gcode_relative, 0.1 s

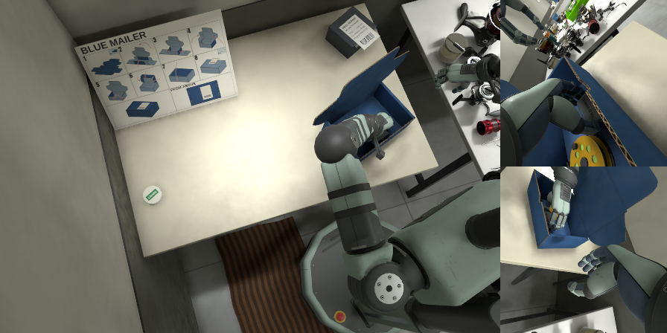R 381 -362 144, -1 0 -100, 77 64 -1, 33, tips 12 17 104, 18 62 105, 3 62 105, -11 63 102. L 395 -153 31, 0 0 -100, -8 100 0, 55, tips 12 -6 105, 18 -73 105, 4 -73 105, -11 -72 102. Base. Camera 195 436 1291, 24 -14 -96, -53 -85 -1

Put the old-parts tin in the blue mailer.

T1 G91 G1 X0.0 Y0.0 Z0.0 A0.0 B0.0 C0.0 S33.0
T2 G91 G1 X0.1 Y0.1 Z-1.2 A0.0 B0.0 C0.0 S39.7
